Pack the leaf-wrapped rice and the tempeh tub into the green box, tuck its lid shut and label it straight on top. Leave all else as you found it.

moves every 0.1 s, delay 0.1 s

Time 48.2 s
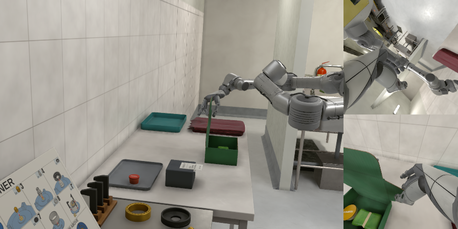C513 R555611724493587450401502517034t516533635i524610635m506555636r489555631e670570772 L610545683462499593409483463032t515473634i525425635m506425635r489425632e614564547

Rt501505500 L452447523522476451500e495508528
Rt501505500 L451462521519476455500
Rt501504500 L452476519516477456500
Rt501504500 L453489516514477457500e496501533
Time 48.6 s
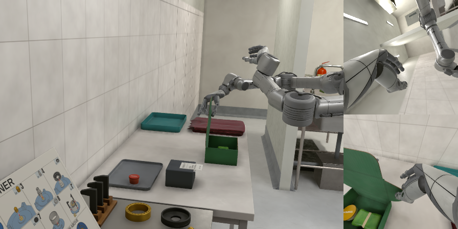C513 R555611724493587450401502517028t516538635i524610635m506555636r489555631e670570772 L587529692436513576440553440032t515473634i525425635m506425635r489425632e611562558

Rt500505498i500499500m500498499r499514501 L455501512511476459500e497502533
Rt501514494i500492502m500494497r500523500 L460513509508476460500e498501533
Rt502523490i500487503m500491495 L467522507506476462500e499497531
Rt502524490i500489502m499490495 L474528504504476465500e500496529
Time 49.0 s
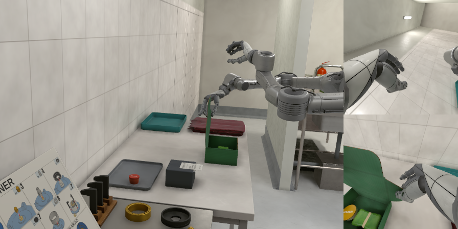C513 R555611724493587451401502517020t517542633i524602638m506555636r489572632e670570772 L570533696431542559495578438032t515473634i525425635m506425635r489425632e611562567

Rt501520491m499489494 L481532500502477468500e501497526
Rt501518492 L487535497500477471500e501495526
Rt500516493 L494535495498478474500e502495523
Rt500516493m499488494 L499533494497480477500e502495523
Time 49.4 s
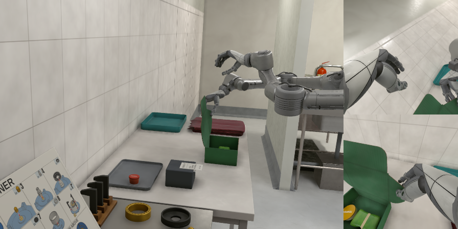C513 R555611724493587451401502517011t518546632i524591639m507556636r489578631e670570772 L562551695444574536555567449032t515473634i525425635m506425635r489425632e611560580

Rt500516492m498487493 L503529493496482480500e502492521
Rt500517492 L506526492495484484500e502493519
Rt500516492 L507522492495487487500e502495516
Rt500515493 L507517492496489489500e502495512
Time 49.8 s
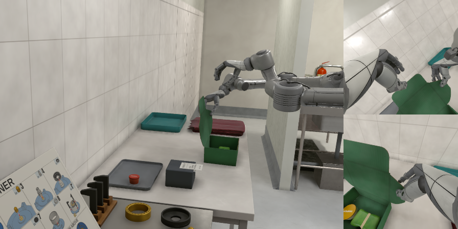C513 R555611724493587450401502517009t518547632i524591639m502554635r489579631e670570772 L564564692458588520580547462032t515473634i525425635m506425635r489425632e612558586

R501499499500500500500t499515493r500499500 L507512493496491492500
Rt499515494 L506508495497494495500
Rt498515493m504488493 L504504496498496497500
Rt498514494 L502501497
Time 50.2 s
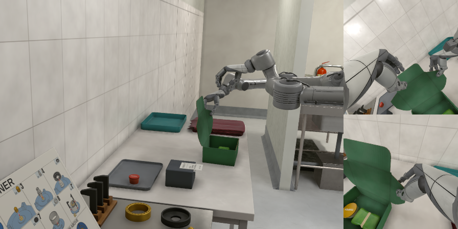C513 R555611724493587450401502517009t518547632i524591639m502554635r488579632e670570772 L566568690464592513587538468032t515473634i525425635m506425635r489425632e612557589

Rt498514494
Rt497514494 L501499499
Rt497514494m503487493
Rt496514494
R502499498t496513495m502488493
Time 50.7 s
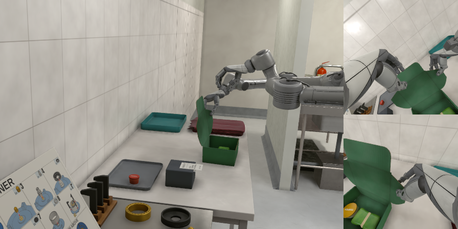C513 R555611724493587450401502517010t518546632i524591639m507555635r489578632e670570772 L566568690465593512587538469032t515473634i525425635m506425635r489425632e612557589

R503498498500501500500t495512495i500505499m497492495
R504497499500503500500t495510496i499507499m497493496
R505497500500504499500t495508497i499508499
R505498500500505499500t495507497i500508499m498489494
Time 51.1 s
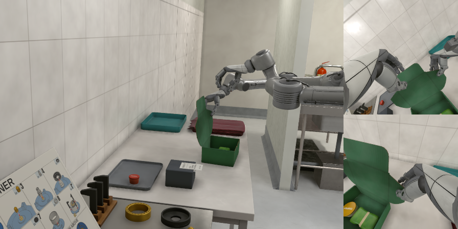C513 R556611724492587451402502519012t518546632i524593639m507556636r489578631e671569772 L566568690465593512587538469032t515473634i525425635m506425635r489425632e612557589

R505499500500505499500t495507497
R505499499t495508497
R504498499499502499500t495510496m500489494
Rt495511496i500499500
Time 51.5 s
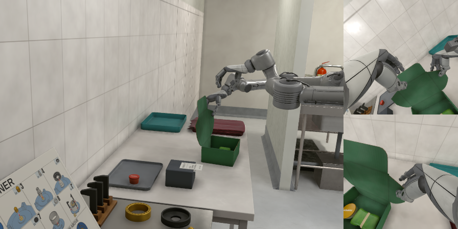C513 R558611725490587451403503525016t518544633i524599638m506555635r489578631e672570773 L566568690465593512587538469032t515473634i525425635m506425635r489425632e612557589

Rt495511496
Rt495511496m498490494
Rt495510496m498491495
Rt499493501i501505499m501504500r500497500
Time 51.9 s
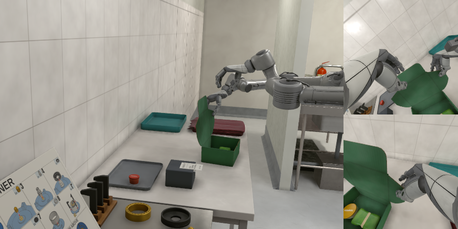C513 R558611725490586451403504525016t518544633i525598638m508555635r489578631e672570773 L566568690465593512587538469032t515473634i525425635m506425635r489425632e612557589

Rt498487500i502499500m501506500
Ri502492501m501506500
Rt498489500i501490502m501506500
Rt499495501i500491501m500506500
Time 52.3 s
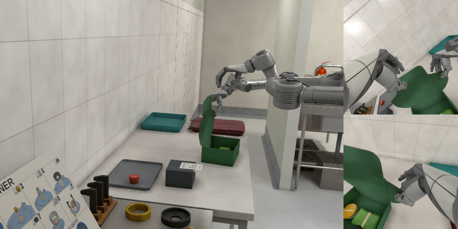C513 R558611725490586451403504525029t516533633i527595639m509560635r489575631e672569773 L566568690465593513587538469032t515473634i525425635m506425635r489425632e612557589

Ri500497500m499506500
Rt500498501i500501500m498506500
Ri500499500m498507500
Ri499499499m499507500
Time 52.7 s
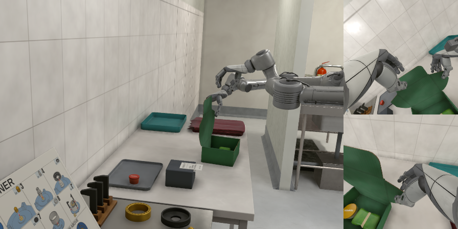C513 R558611725490586451403504525036t515528634i527591639m507569635r489575631e672569773 L566568690465593512587538469032t515473634i525425635m506425635r489425632e612557589

Rt500499500i500500499m499506500
Rt500499500i500499499
R501499499i499494499
hold
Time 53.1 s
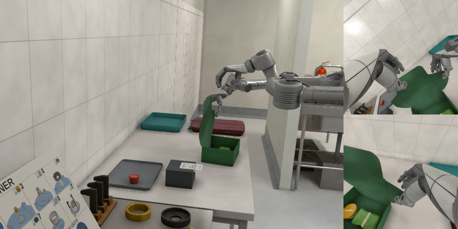C513 R558611725490586451403504525038t515527634i526587638m506575635r489575631e672569773 L566568690465593512587538469032t515473634i525425635m506425635r489425632e612557589

Rt500501500i499511499r500510500
R502499498501501500500t500499500i499490497r500500499
R504499498501502500500r500498500
R505498498500503501500t500499500i500485498
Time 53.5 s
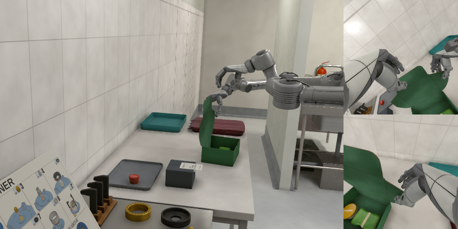C513 R558611725490587451404504526036t515527634i525583637m506575635r489579631e672570773 L566568690465593512587538469032t515473634i525425635m506425635r489425632e612557589

R506498498500504501500
R506499498500503500500
R505499499500502500500
R503499499500501500500
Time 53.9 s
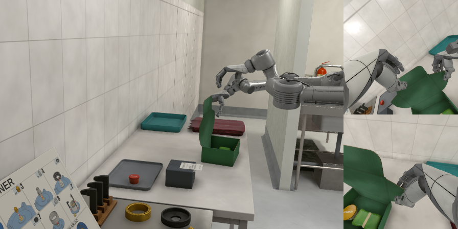C513 R560611724487587452405503531032t515526634i525574635m506575635r489575632e675570774 L566568690465593513587538469032t515473634i525425635m506425635r489425632e612557589

hold
hold
hold
Ri500498500m500499500r500498500 L499500501500501500500
Rt501503500i500495500m500496500r500495500 L496501504500502500500
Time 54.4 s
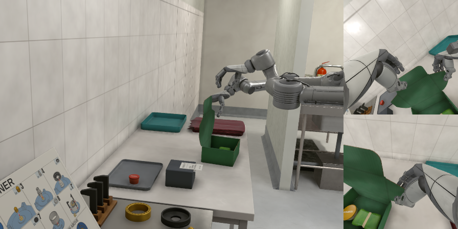C513 R560611724487587452405503531032t515526634i525574635m506575635r489575632e675570774 L566568690465593513587537469032t515473634i525425635m506425635r489425632e612557589

Ri500495500r500494500 L491504509500504500500
Rt501504500i500495500m500496500r500494500 L485506513500506500500
Rt501504500i500495500m500496500r500494500 L480509518500507500500
Ri500495500m500496500r500494500 L478511520501508500500
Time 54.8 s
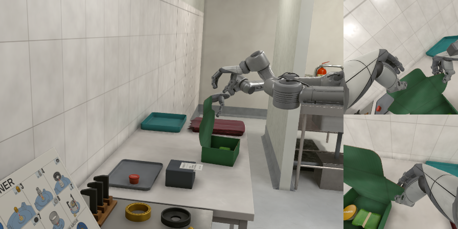C513 R560611724487587452405503531023t515530634i525568636m506570635r489568632e675570774 L561571695466593514585537463032t515473634i525425635m506425635r489425632e613557592

Rt501504500i500495500m500496500r500494500 L483517516501507501500
Rt501504500i500494500m500496500r500494500 L489521509501505501500
Rt501504500i500494500m500496500r500494500 L496523503e502514503
Rt501504500i500494500m500496500r500494500 L500522499e501512500
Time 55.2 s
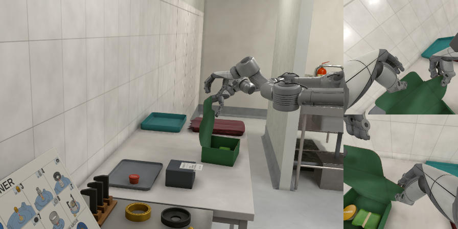C513 R560611724487587452405503531013t516535634i525562636m506565635r489561632e675570774 L554579702468593517582537456032t515473634i525425635m506425635r489425632e614560596

Rt501504500i500494499m500495500 L502517498
Rt501504500m500495500 L502510499
Rt501504500i499497500m500495500 L502504499
Rt501504500m500495500
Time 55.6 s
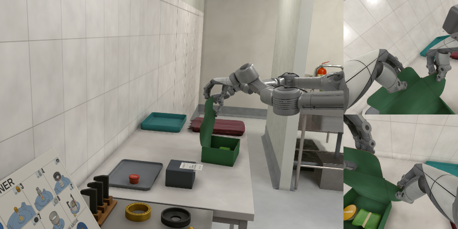C513 R560611724487587452405503531003t517539634i526556635m506559635r489556632e675570774 L554586702467593518582537456032t515473634i525425635m506425635r489425632e614564596

Rt500504499i499498499m500500499r500498500
Rt501514495i498492496m500498498r500497500
Rt502523490i497486493m500496497
Rt502526488i497485492m500494497r500494497
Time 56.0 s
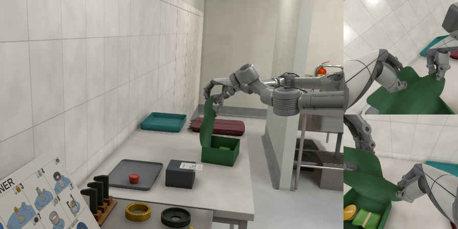C513 R560611724487587452405503531000t517542634i525555635m506556634r489555632e675570774 L554586702467593518582537456032t515473634i525425635m506425635r489425632e614565596

Rt502525489i496484493r500493497
Rt502525489 L504499498
Rt502525489r500495498 L510499496
Rt502525489i502483492 L519502493
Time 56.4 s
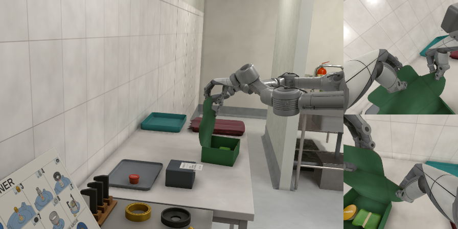C513 R560611724487586452405503531000t517542633i518555635m506555633r488552631e675570774 L555586701467593518581537456032t515473634i525425635m506425635r489425632e614565595

Rt502525489 L529506489i500501500
Rt501525489i500484492 L534514488i500502500
Rt501526488i495490495r501494497 L533523488e501520488
Rt502528488i494493497 L526531491i500504499e502520491
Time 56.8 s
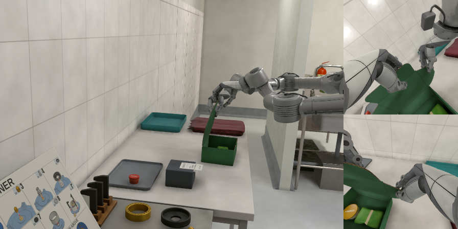C513 R560611724487587452405503531000t517540634i528551634m506555633r488556633e675570774 L567590697467592518581538456033t515473634i525423636m506425635r489425632e614570590

Rt502528488 L516537494
Rt502528488i497490495 L507535497i499505499
Rt502527488i498488494 L501525499m500502500
Rt501527488 L501511499i500499500
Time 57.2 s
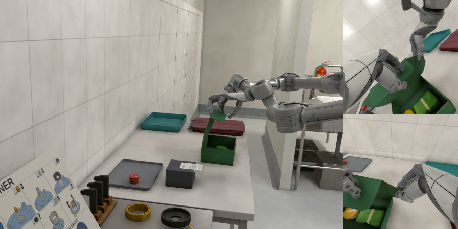C513 R560611724487587452405503531000t517541634i523554635m506555633r489555632e675571774 L572604696467593518581538456032t515473634i525427635m506424635r489425632e615579586

Rt501526489 L506497497m500502500
Rt501526489m500495498 L509481495
Rt501526489 L508466493e495481499
Rt501526489i497488495 L501457488e493474494
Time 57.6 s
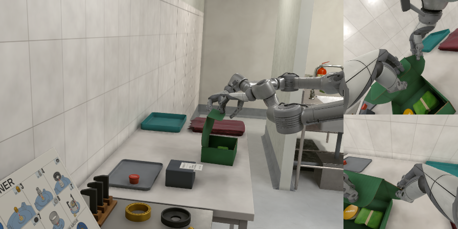C513 R560611724487586451405503531000t517541634i525554635m507555633r489554632e675570774 L574600695467593518581538456031t515473634i525426635m506426635r489425632e615580586

Rt501526489 L490455479e492472486
Rt501526489r500495498 L480462469501500498500m500499500
Rt501525489i496487494 L474472461503499494500
Rt501525489m499495497 L472484456506498489500
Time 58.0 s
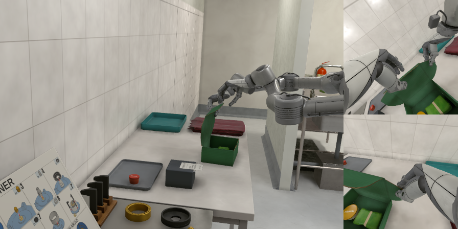C513 R560611724487586451405503531000t517542634i525555635m507555634r489554632e675570774 L567583683471594520583535457032t515473634i525426635m506425635r489425632e612568575

Rt501525489 L470493452508498486500e500500460
Rt501525489i498486494 L468502451509498484500
Rt500525489 L466509453509498484500
Rt500525489 L463517458508498484500
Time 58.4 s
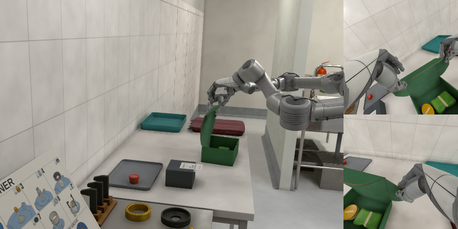C513 R560611724487586451405503531000t517542634i523555635m506554633r489553632e675570774 L556582665489595529590522462032t515473634i525426635m506425635r489425632e612569562

Rt500525489i499485493 L461523464508498484500
Rt500525489 L462527471509497484500
Rt500525489i498486494 L467531478508497486500
Rt500526488i496490495 L476528487506498489500
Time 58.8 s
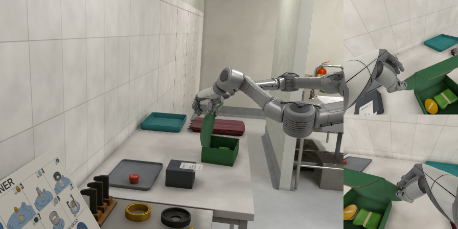C513 R560611724487586452405503531000t517541634i526553635m506554633r489553632e675570774 L538595651513590542594502467032t515473634i525426635m506425635r489425632e613574556

Rt500526489 L489522497504499493500
Rt500526489i497488495 L498513501502499496500
Rt500525489i497487494 L501505501
Rt500525489
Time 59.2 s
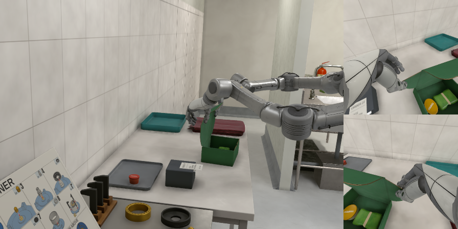C513 R560611724487586452405503531000t517542634i526554635m506554633r489553632e675570774 L535601651519587546595496468032t515473634i525426635m506425635r489425632e614576559

Rt500525489i496488495
Rt500525489
Rt499523490i496489495 L503501499501499501500t501497500i500502500m500503500r500504500
Rt499522491i497489495m500496498 L507505501501499502500t501495500i500503500m500505500r500506500
Rt499521491r500496498 L508511504501499503500i500503500r500506500
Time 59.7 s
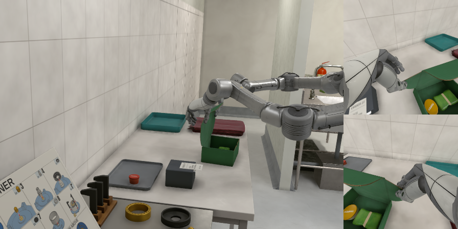C513 R560611724487586451405503531000t517542634i525555635m506554633r489553632e675570774 L535602651519587547595497468031t515473634i525426635m506426635r489426632e614576558

Rt498520492 L508518509t501496500i500503500m500505500r500506500e502511504
Rt498520492i497491496 L507519510t501496500i500503500m500505500r500506500
Rt498520492m499497498 L505515508i500503500m500505500r500506500
Rt498520492 L503509504t501496500i500503500m500505500r500506500
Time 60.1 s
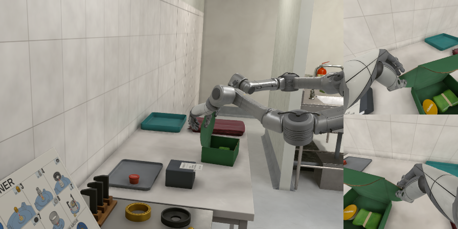C513 R560611724487586451405503531000t517541634i525554635m507554633r489553632e675570774 L538609655516587547595499469019t516466634i525431635m506433635r489435632e615582559

Rt498519492 L502503501t501496500i500503500m500505500r500506500
Rt498519493i498490496 Li500504500m500505500r500506499
Rt498518493 Lt501496500m500505500r500505499
Rt498518493 Lt501496500i500504500m500505500
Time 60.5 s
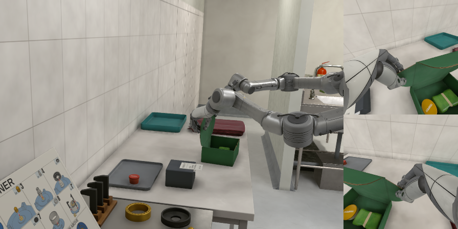C513 R560611724487586451405503531000t517541634i525555635m506555633r489553632e675570774 L538611656516587547595499469009t516462634i525435635m506439635r489442631e615583559

Rt498519492i498491496r500497499 Li500504500m500505500r500502500
R502499498500502500500t498519492 L502499499500499500500t501496500i500504500
R503498498500504500500t498519492 L503499498500496500500t500500501i500504500
R504498497501507501500t497519493r500496498 L505499498500492500500t500501500i500504500m500500499
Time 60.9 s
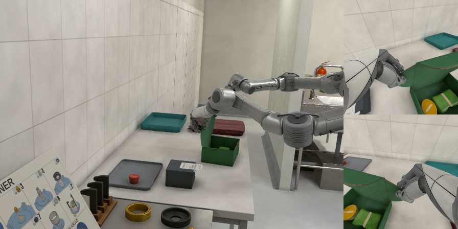C513 R560611724486586452405503532000t517541634i525554635m506555633r488553632e675570774 L538611656516587547595499470002t517459634i525439635m506443636r489444631e615583559

R506499496501512501500t497518493 L508499498500487500500i500504500
R508499495501516501500t497518493 L510499498500484500500t500498499m500501499
R509499494500518500500t497519493i498492497 L511499498500482499500t501489497i499502499m500503499r500501499
R508499494499518499500t497519493 L510499499500481498500t502481494i498506497m500505498r500503499
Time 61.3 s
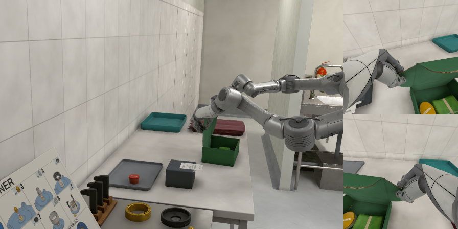C513 R562611723476587456414502550000t517541634i525554635m506555633r488553632e676575774 L541611655506587550599499490001t517460634i525443635m506443635r489444632e617588558

R507499493498518498500t497519493 L510499500500481497500t502477491i498509495m500507497r500504498
R507499492497518497500t497518493 L510499501501482496500t502479492
R507499491496518496500t497518492 L510499502501482495500t502480492
R507499491496518496500t497518493i497491496 L510499502501482494500t502480492m499507497
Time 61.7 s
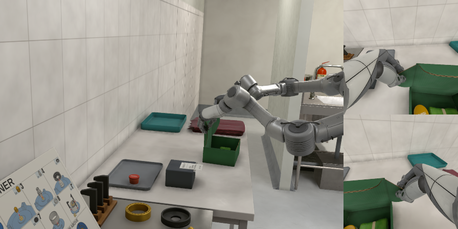C513 R565611721468586461430506571000t517541634i526555635m506555633r488553631e673579771 L544611655496586551598494517000t517457634i524444634m507444635r489444631e618592562

R506499491495518496500t497518493r501497499e484506490 L510500502502481494500t502480492i498508497e500501518
R506500491494517496500t497518493 L510500503503482494500t502480492r500502499
R505500490494517496500t497519493 L510500504503482493500t502480492
R505500490494517497500t496519493 L509500504503482494500t501480492i499509496
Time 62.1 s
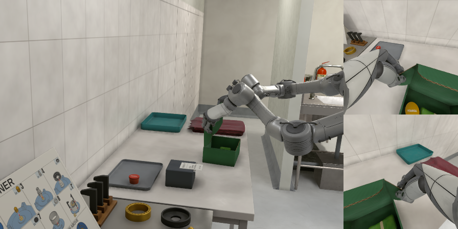C513 R567611718462585463452516586000t517541634i525555635m506554633r489553632e667582768 L548611657490585552589485542000t517457634i524444634m507444635r489445631e619593569

R503500490494516498500t496519493 L508500505504483495500t501480492
R503500491495513498500t496519493 L507500504503486495500t501479492r500501500
R502500493497509498500t496519493 L505500502502490496500t501479492
R501499495498505499500t496519492 L504500502501495498500t501479492i499508497
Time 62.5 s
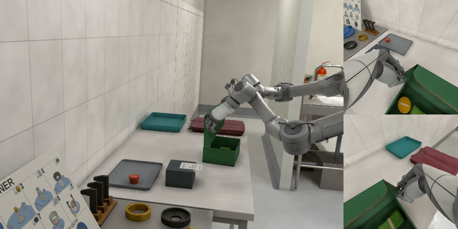C513 R568611716457583465471524593000t517541634i525555635m506554633r489553632e663585764 L550611659484584553576477560000t517458634i524444634m507444635r489445631e619595576

Rt496519492 L502500501501498499500t501479492m499508496
Rt496519492 Lt501479492r500502499
Rt496519493 L502500500t501479492
Rt496519493 Lt501479491
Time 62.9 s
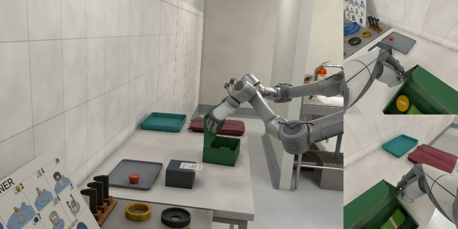C513 R567611715456583466474525593000t517541634i525555635m506554633r489553632e662585763 L550611659483583553574475563000t517458634i525444634m506444635r489445631e620595576

R501498497499500498500t498510497i499495498m500499499r500499499 L502499500500500498500t500489496i499504498m500504498r500501500
R501496497498501496500t500500499i500500501m500499500r500499500 L503497500500499496500t500501500i500501500m501500500r500499500
R501495495497501496500t500499500i500501500m500501500r500501500 L505496502500498495500i500499500m500499500e496490506
R502496491497502498500i500501500 L507496505502498496500e496491505
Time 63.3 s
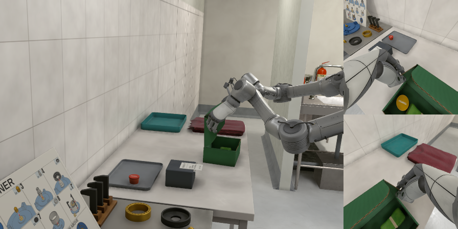C513 R568610715459584465476527593000t517539634i525556636m506555633r489553632e661585762 L551610659485584552572473564000t517459635i525443635m506444635r489445631e619593578

R502497488497502499500t500500499i500503500m500501500r500502500 L508496507503498497500t500500499i500499500m499499500r500498500e497493504
R502497485497501500500t500500499i500501499m500502500r500502500 L509497509503499498500t500501500m500499500r500498500e497493505
R501497485498500500500t500497499i500506498m500506500r500505500 L509497511t499504500i500498499m500495500r500494500e497492506
R500497484499500500500t499493500i501513497m500511501r500511500 L508497512501500499500t499507500i499494499m500490500r500491500e497491507
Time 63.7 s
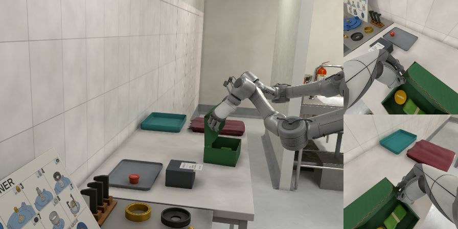C513 R568609710459583463479531593006t516535634i525559637m506557633r489555632e658586760 L554610662486583554569469565007t516462635i526436636m506442635r489443631e618591578

R499498486499498500500t498490500i501518496m500514502r500516501 L507498511501502499500t498511499i499491498m500488500r500491500e498493506
R499498490499495500500t498486500i500521496m500514502r500517500 L505498508501505500500t498514499i499489498m500488500r500490500e499496502
R501498494500494500500t498489500i499520497m501513502r500510499 L504498503500506500500t498512499i499487498m501489500r500489501
R503498498502494501500i498515498m501510501r500510499 L503498498499506501500i499487498m501490500r500488501
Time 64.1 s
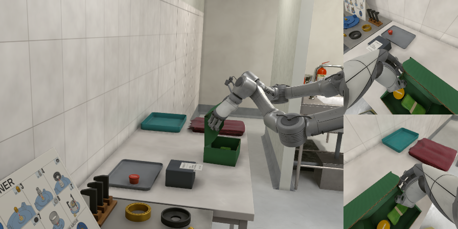C513 R568609706460583460476532591038t514523634i525583633m506573635r489573632e657586759 L556609667489583555571468563034t514475634i525423634m506427635r489431631e617589579

R504498503503492501500t500499500i499500501m501507500r500507500 L501499494498508503500r500490500
R505499508505489501500t500501500i500491503e511491512 L500499489497512504500t500500501i500495500m500497500
R505499510506486502500i501489503m500502499 L498499486496514505500i501503502m500499500r500497500
R504499511506483503500 L497499487497516505500i501506502
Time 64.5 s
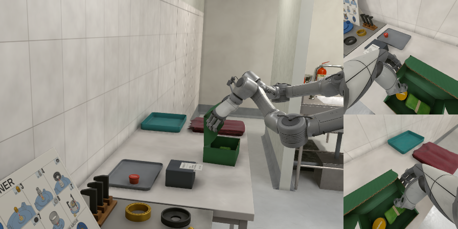C513 R569609708465585460463526589047t514520634i524586634m507582635r489581631e661583763 L556609664493585553581474553048t514480634i524412633m507419635r489420631e617588573

R503499511505482503500i500495501m500499500 L495500488498517505500i501507502
R501499511504483503500 L494500489498518505500
R500500511503483504500 L493500489499518504500
R500500511503483504500 L493500489500518504500e500496480
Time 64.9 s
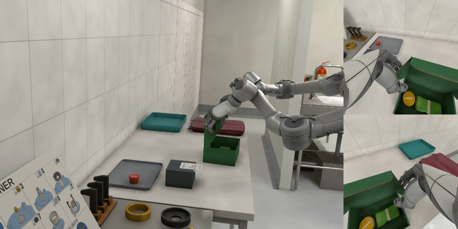C513 R570609713472586458440518578044t514520634i525580636m507581635r489581631e669580769 L554609659500586550593482531044t514479635i525419636m507419635r489419631e616588564

R501500511502482503500i500500499 L494500489501517504500e500495480
R502500510501482503500i500501499 L496499489501517503500
R503500510500482503500i500501500 L497500489501518503500
R503500509500482503500 L497500489502518503500
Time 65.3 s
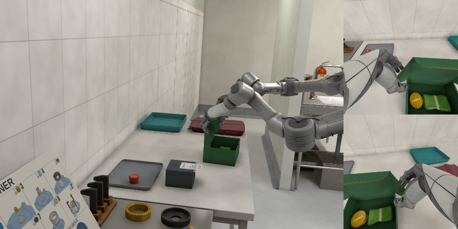C513 R570610717479586454423514562044t514520634i525579635m507581635r489581631e675577773 L551610656508587550599486509044t514479635i525419636m507419635r489419631e617586557

R503499509500483503500 L497500489502518502500
R503499509500483503500 L497499489502518502500
R502499509500482503500 L496499490502518502500
R502499510500482503500 L496500490501518502500
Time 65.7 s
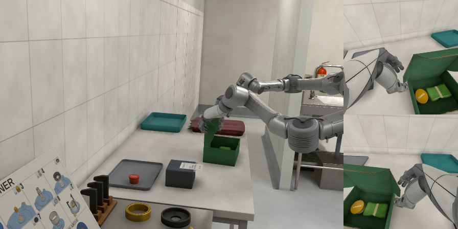C513 R571610721488586450409510539044t514520634i525580636m507581635r489581631e681573777 L550610652518586548598490481044t514479635i525419636m507419635r489419631e617585551

R501499509501483503500e501488502 L496499491501517503500
R501499508501484503500e497492500 L496499491502516503500
R501499506500486502500e496496499 L497499492501514502500
R501498504500490501500 L498499494501509501500
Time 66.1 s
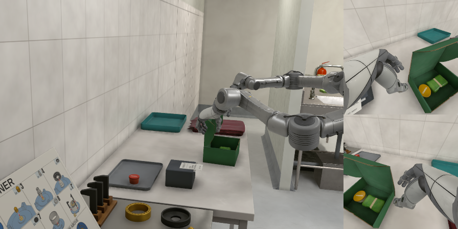C513 R572610725498586449401506515044t514520634i525580636m507581635r489581631e683568778 L548610648527586544590494457044t514479635i525419636m507419635r489419631e617582549

R501498502501495501500 L499499497501505501500
hold
R502499499500500500500
hold
